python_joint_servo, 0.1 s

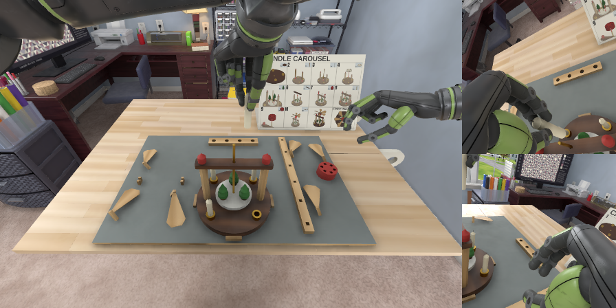R joints 82 76 -66 94 136 -61 -24, 473 -283 238, -2 55 -83, 72 59 37, 24, tips 15 27 124, 24 66 125, 6 66 125, -10 40 66, -21 39 60. L joints 129 7 -90 89 91 -101 96, 445 -35 329, 2 -1 -100, -95 -31 -2, 5, tips 15 -37 124, 24 -57 125, 6 -57 125, -10 -43 56, -22 -42 51. Torso joints 424. Base. Head 0 42. Camera 107 -3 500, 74 0 -67, 0 -100 0
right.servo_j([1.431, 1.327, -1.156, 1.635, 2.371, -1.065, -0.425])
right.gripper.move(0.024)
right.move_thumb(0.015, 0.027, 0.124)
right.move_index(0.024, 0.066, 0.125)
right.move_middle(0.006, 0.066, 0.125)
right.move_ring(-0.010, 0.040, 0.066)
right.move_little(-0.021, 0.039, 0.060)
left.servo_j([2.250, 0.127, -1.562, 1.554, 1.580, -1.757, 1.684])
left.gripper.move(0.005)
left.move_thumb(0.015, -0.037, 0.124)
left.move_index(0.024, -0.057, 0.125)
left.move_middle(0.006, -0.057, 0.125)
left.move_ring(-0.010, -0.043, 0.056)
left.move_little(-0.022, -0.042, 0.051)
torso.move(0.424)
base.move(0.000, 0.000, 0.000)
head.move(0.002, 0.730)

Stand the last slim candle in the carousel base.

right.servo_j([1.432, 1.327, -1.156, 1.635, 2.370, -1.066, -0.423])
right.move_thumb(0.014, 0.027, 0.124)
right.move_index(0.024, 0.067, 0.125)
right.move_ring(-0.010, 0.040, 0.065)
right.move_little(-0.021, 0.040, 0.059)
left.servo_j([2.374, 0.072, -1.602, 1.623, 1.745, -1.765, 1.869])
left.gripper.move(0.000)
left.move_thumb(0.016, -0.047, 0.121)
left.move_index(0.023, -0.052, 0.123)
left.move_middle(0.006, -0.051, 0.122)
left.move_little(-0.021, -0.041, 0.051)
